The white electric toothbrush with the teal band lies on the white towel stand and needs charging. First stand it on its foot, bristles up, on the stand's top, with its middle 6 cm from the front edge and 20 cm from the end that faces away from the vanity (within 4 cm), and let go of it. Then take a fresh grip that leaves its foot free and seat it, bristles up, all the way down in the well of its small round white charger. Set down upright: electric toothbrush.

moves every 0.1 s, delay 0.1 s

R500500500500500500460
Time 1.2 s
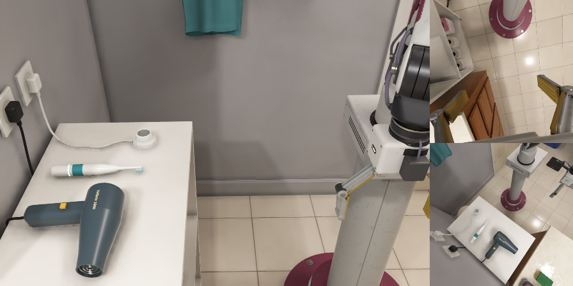C537 R574637383500600500600500501144

R495500502500502500460
R488501506499505501460
R475501512499510502500
R462502518498516503460
R451502523497520504464
R443503527497523504500
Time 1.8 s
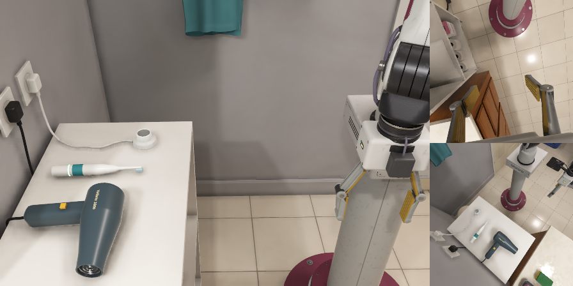C537 R566637387498600499599502490095

R439503529497524505500
R437504530497525505500
R436504530496525506500
R435504530496525506500
R434503531496525507500
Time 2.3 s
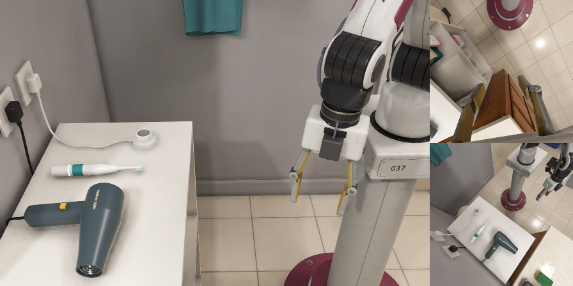C537 R543639398492600495591506458075

R433503532496525507500
R432503532496525508500
R431503532495524508500
R431504532495523508500
R430504533495522509500
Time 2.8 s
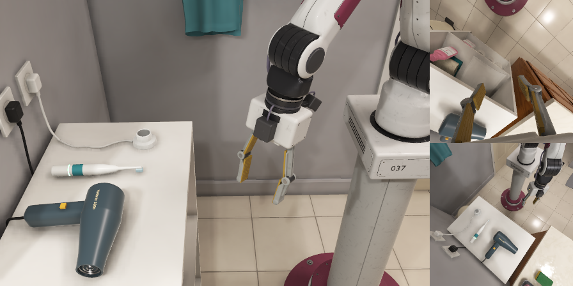C537 R516640410481598494571509430075

R431504533495522509500
R430504533495521509500
R430504532495520509500
R430505532494519509500
R431505532494518510500
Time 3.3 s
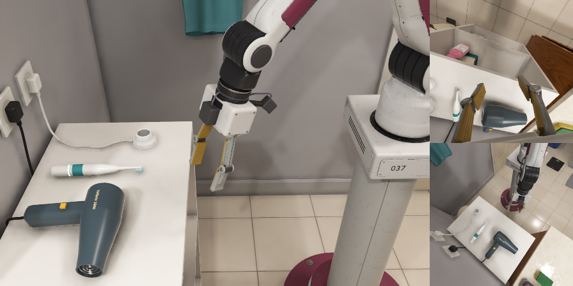C537 R490641423470595494547509412075

R431506533494518510500
R431506532495517510500
R430507532495516510500
R430508532495515510500
R431510532495514510500
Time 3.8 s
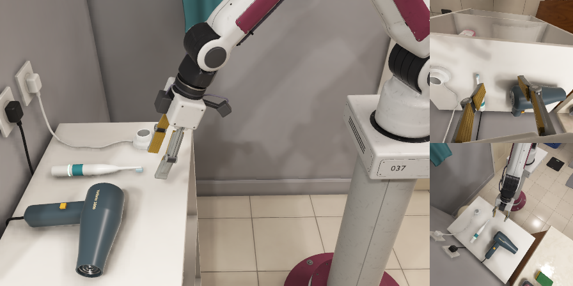C537 R463644435457590495525506403075

R433511531494514510500
R435512530495513510500
R443510526495510509500
R455508520497508508500
R470505513498505506500
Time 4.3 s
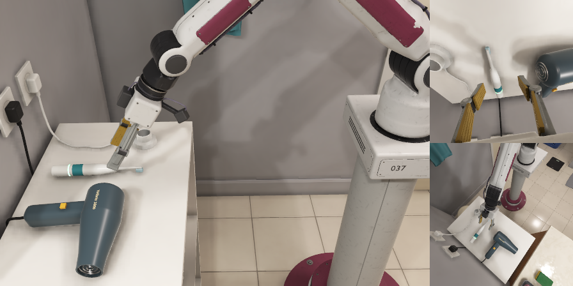C537 R438648447446584497507501400075

R484503506
hold
hold
R499500500
hold
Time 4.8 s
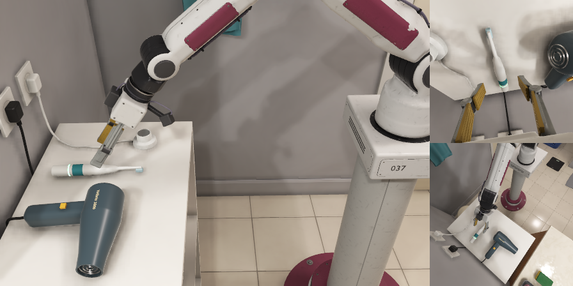C537 R432649450443582498504500400075

R498501500500500500477
R493505499
R487510499
R480516499
R476522499
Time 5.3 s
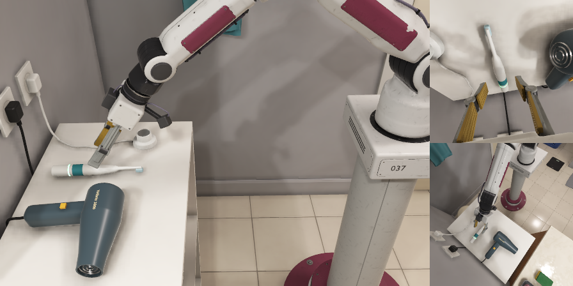C537 R429651449443582498504500400052

R475525499
R478526499
R482523499
R486519499
R491513500
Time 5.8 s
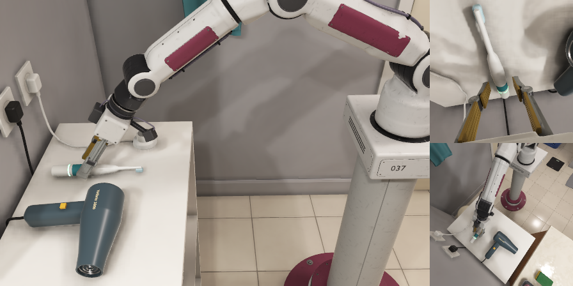C537 R421660449443582498504500400052

R495507500
hold
R499501500500500500460
R500500500500500500460
R500500500500500500460
hold
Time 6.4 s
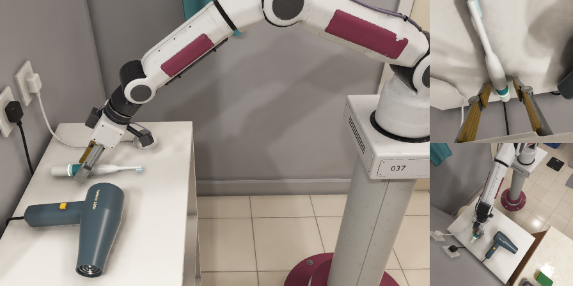C537 R419662449443582498504500400052

R500500500500500500460
R500500500500500500473
R500499500
R500493500498502500500
R500487500496504500500
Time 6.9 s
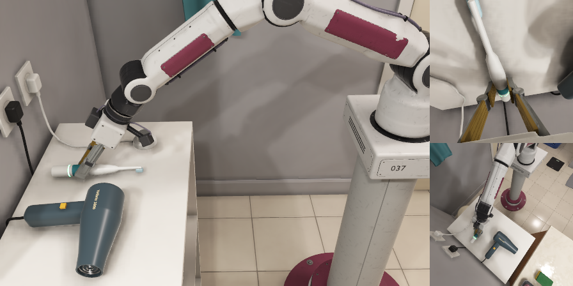C537 R419662449443582498504500400026

R500485500491508499500
R500488500486511498500
R500492501483514497500
R500495501481515496500
R500495501480516496500
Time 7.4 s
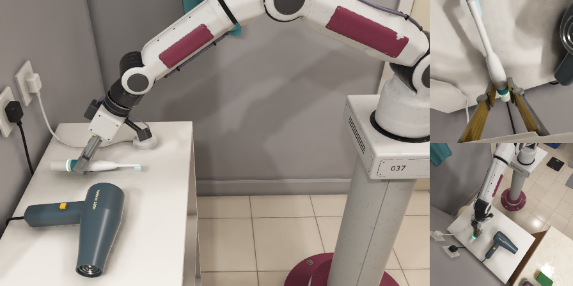C537 R420658449444583493491486401026

R500495501479517496500
R499495500479517496500
R499495501479517496500
R500494501479516496500
R500494501479516496500
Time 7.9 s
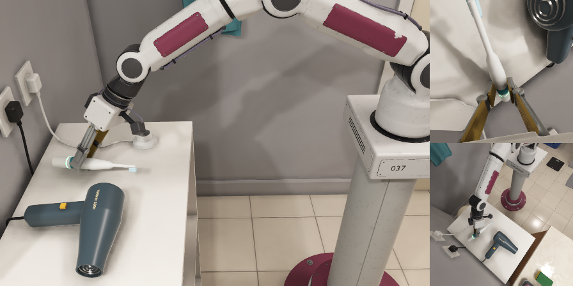C537 R419656449446582483468461414026

R500493501479515496500
R500493501479516495500
R500493501479515495500
R500492500479515495500
R500492501479515496500
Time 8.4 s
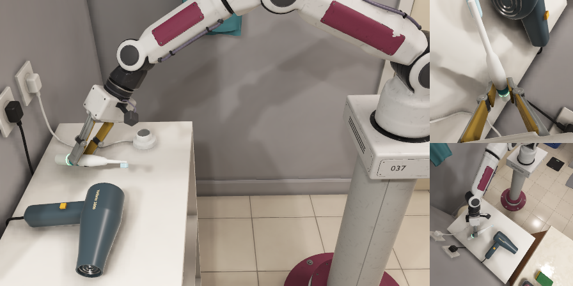C537 R420654450446579471449442436026

R500492501478516496500
R500492501478516495500
R501493501478516495500
R501492501479515495500
R501493501479515495500
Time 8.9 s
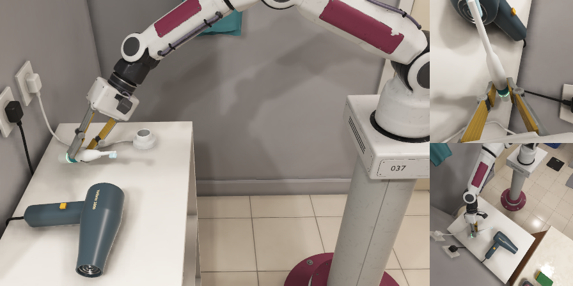C537 R420651450444573461434432468026

R502493501479515495500
R503494502479515494500
R507494502479515494500
R510494502479515493500
R515494502479515492500
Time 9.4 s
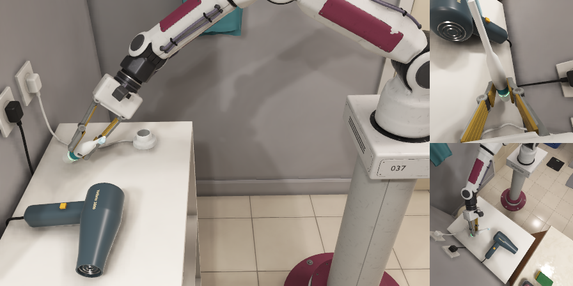C537 R420648450440566454427432498026

R519494503480515491500
R524494504480516490500
R528495504481516490500
R531495505482516490500
R534496505482516490500
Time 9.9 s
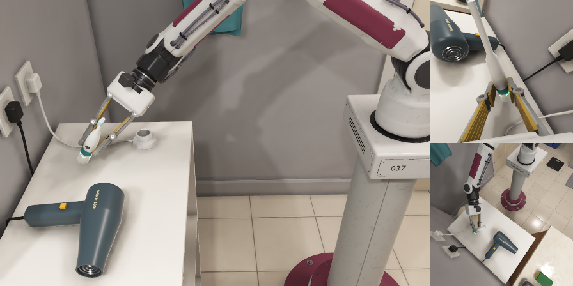C537 R429646452437559449423447535026

R537497505483516489500
R540497505483517489500
R543498506483517488500
R546499507484518488500
R549500507484518488500
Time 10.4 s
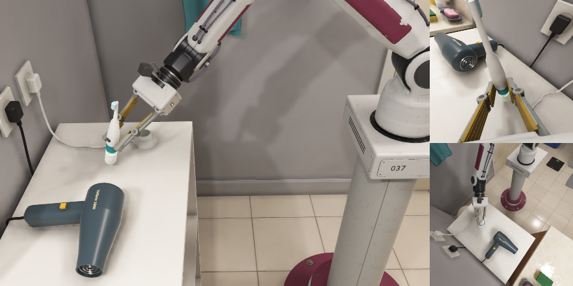C537 R444645454434556451428469562026

R551500507485518488500
R551500506486518489500
R549500506487517490500
R541501505490515491500
R532501504492511493500
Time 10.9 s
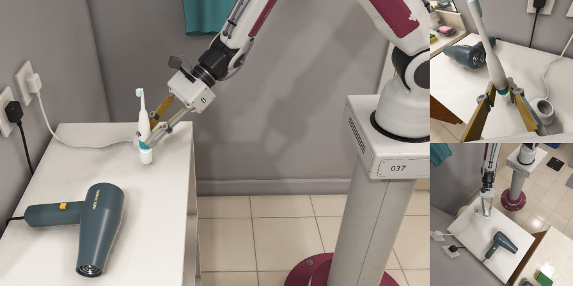C537 R463645457430557456443493582026

R519500502
R510500501498503498500
hold
hold
hold
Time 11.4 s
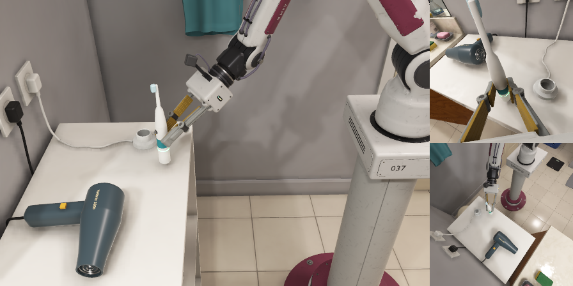C537 R470645458430558459449500586026

hold
R500501500
R500503500
R500504500
R500505500
R500505500
R500506500
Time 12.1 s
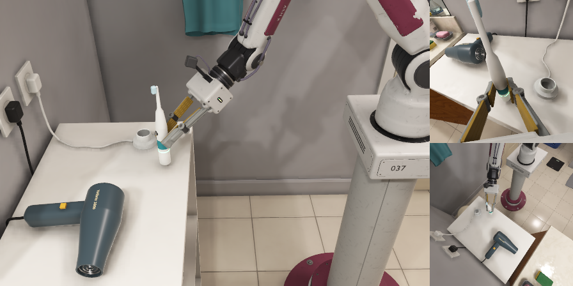C537 R470646457430558459449500586026

R500506500
R500506500
R500505500
R500505500
R500504500
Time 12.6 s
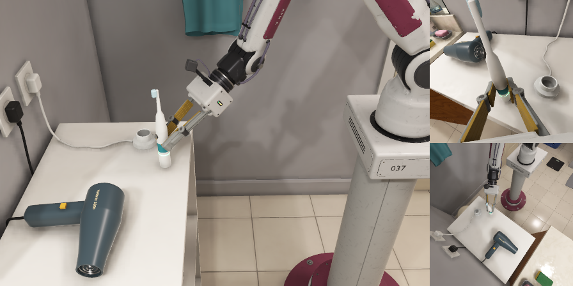C537 R470648457430558459449500586026

R500504500
R500504501
R500500500
R500500500500500500500
hold
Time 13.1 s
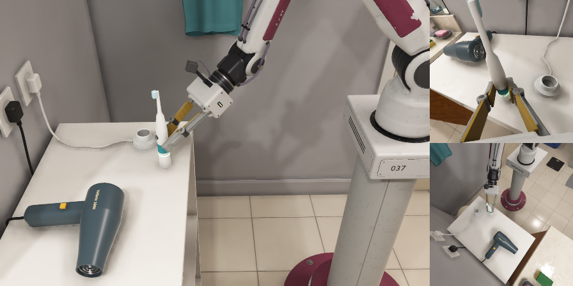C537 R470649458430558459449500586026

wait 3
R500500500500500500540
R500500500500500500540
R500500500500500500540
R500500500500500500540
R500500500500500500528
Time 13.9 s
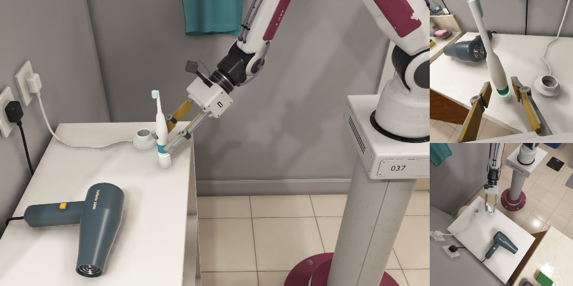C537 R470649458430558459449500586067

hold
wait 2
R500499500
R503495502
R507490504
R511484507
